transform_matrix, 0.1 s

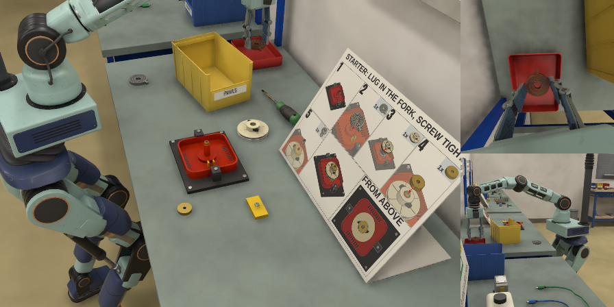R 697 31 70, 0 0 -100, -100 4 0, 56. Base. Camera -156 -1090 729, 43 65 -63, 83 -55 0
matrix: -0.041 -0.999 -0.001 0.697 -0.999 0.041 -0.001 0.031 0.001 0.001 -1.000 0.070; gripper: 0.056
base: 0.000 0.000 0.000

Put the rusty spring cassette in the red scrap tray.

matrix: -0.042 -0.999 0.000 0.699 -0.999 0.042 0.001 0.023 -0.001 0.000 -1.000 0.050; gripper: 0.049
